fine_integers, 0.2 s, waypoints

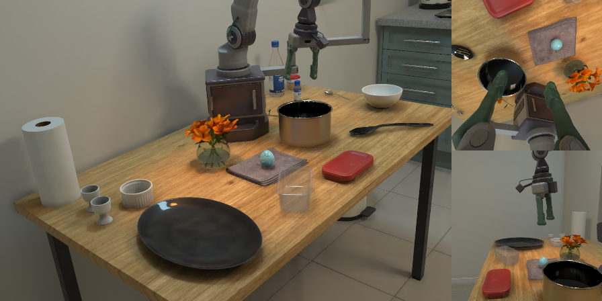R 251 189 261, -6 -12 -99, 18 -98 11, 68. Camera 1663 -66 657, -91 1 -40, 4 100 -8
25074,18886,26140,30098,2708,-1030,6800

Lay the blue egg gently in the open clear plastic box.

30069,13032,19627,28532,5058,-1772,6800
